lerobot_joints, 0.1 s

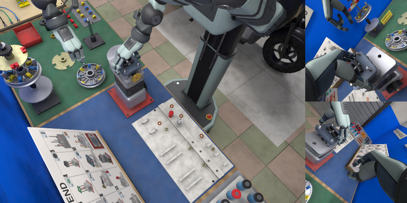R joints 116 11 33 50 -6 -68 -78, 615 -79 295, -1 0 -100, 0 100 0, 11, tips 13 23 105, 13 56 106, 5 37 63, -8 33 56. L joints 131 2 61 112 62 7 16, 475 -2 245, 1 1 -100, -100 1 -1, 81, tips 13 12 103, 18 -90 104, 4 -91 105, -11 -91 101. Torso joints 824. Base. Camera 723 452 880, -31 -37 -88, -80 59 4
{"right_j1.pos": 116.5, "right_j2.pos": 10.8, "right_j3.pos": 33.5, "right_j4.pos": 49.9, "right_j5.pos": -6.1, "right_j6.pos": -67.8, "right_j7.pos": -78.4, "right_grip.pos": 13, "right_thumb_x.pos": 12.8, "right_thumb_y.pos": 23.0, "right_thumb_z.pos": 104.5, "right_index_x.pos": 12.6, "right_index_y.pos": 55.7, "right_index_z.pos": 105.8, "right_middle_x.pos": 5.3, "right_middle_y.pos": 36.6, "right_middle_z.pos": 62.7, "right_ring_x.pos": -8.4, "right_ring_y.pos": 33.4, "right_ring_z.pos": 55.9, "left_j1.pos": 130.5, "left_j2.pos": 2.4, "left_j3.pos": 61.4, "left_j4.pos": 111.8, "left_j5.pos": 62.5, "left_j6.pos": 7.5, "left_j7.pos": 16.2, "left_grip.pos": 100, "left_thumb_x.pos": 12.6, "left_thumb_y.pos": 12.3, "left_thumb_z.pos": 102.6, "left_index_x.pos": 17.8, "left_index_y.pos": -90.1, "left_index_z.pos": 103.8, "left_middle_x.pos": 3.6, "left_middle_y.pos": -90.7, "left_middle_z.pos": 104.8, "left_ring_x.pos": -11.0, "left_ring_y.pos": -91.1, "left_ring_z.pos": 101.2, "t1.pos": 824.5, "forward.pos": 0.0, "left.pos": 0.0, "turn_left.pos": 0.0}

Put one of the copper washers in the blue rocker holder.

{"right_j1.pos": 116.6, "right_j2.pos": 10.8, "right_j3.pos": 33.4, "right_j4.pos": 50.0, "right_j5.pos": -6.1, "right_j6.pos": -67.8, "right_j7.pos": -78.4, "right_grip.pos": 13, "right_thumb_x.pos": 12.9, "right_thumb_y.pos": 22.7, "right_thumb_z.pos": 104.9, "right_index_x.pos": 12.4, "right_index_y.pos": 55.8, "right_index_z.pos": 105.8, "right_middle_x.pos": 5.3, "right_middle_y.pos": 37.4, "right_middle_z.pos": 62.2, "right_ring_x.pos": -8.4, "right_ring_y.pos": 33.4, "right_ring_z.pos": 55.3, "left_j1.pos": 132.6, "left_j2.pos": 3.3, "left_j3.pos": 62.4, "left_j4.pos": 111.5, "left_j5.pos": 62.9, "left_j6.pos": 5.1, "left_j7.pos": 15.2, "left_grip.pos": 100, "left_thumb_x.pos": 12.6, "left_thumb_y.pos": 12.3, "left_thumb_z.pos": 102.2, "left_index_x.pos": 17.7, "left_index_y.pos": -90.2, "left_index_z.pos": 103.7, "left_middle_x.pos": 3.7, "left_middle_y.pos": -90.0, "left_middle_z.pos": 105.0, "left_ring_x.pos": -10.9, "left_ring_y.pos": -90.4, "left_ring_z.pos": 101.7, "t1.pos": 824.5, "forward.pos": 0.0, "left.pos": -0.2, "turn_left.pos": 0.0}
